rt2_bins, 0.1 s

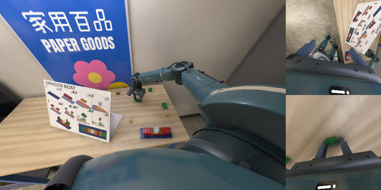R 558 -293 12, 0 -1 -100, 84 54 0, 41. L 355 268 522, 0 1 -100, 65 -76 -1, 110. Base. Head -33 45. Camera 97 -44 581, 60 -39 -70, -54 -84 0

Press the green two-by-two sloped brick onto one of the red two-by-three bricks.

0 128 128 128 128 128 128 244 128 128 128 128 128 128 0 128 128 128 128 128
